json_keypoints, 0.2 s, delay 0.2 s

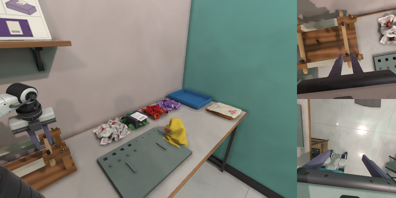R 416 -145 416, 0 0 -100, 0 -100 0, 128. L 99 718 193, 0 24 -97, 100 -2 0, 30. Base. Head 49 24. Camera 131 69 613, 60 69 -41, 75 -66 0
{"right": {"points": [416.0, -145.1, 535.8, 416.0, -71.2, 415.8, 416.0, -219.2, 415.9]}, "left": {"points": [98.8, 689.9, 309.8, 124.2, 717.8, 193.2, 74.6, 719.0, 193.3]}, "base": [0.0, 0.0, 0.000], "head": [0.849, 0.421]}

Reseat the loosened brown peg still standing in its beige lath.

{"right": {"points": [416.0, -145.2, 535.6, 416.0, -71.3, 415.5, 416.0, -219.3, 415.6]}, "left": {"points": [96.9, 695.1, 299.8, 126.3, 711.4, 181.5, 74.5, 725.0, 182.6]}, "base": [0.0, -0.2, 0.000]}
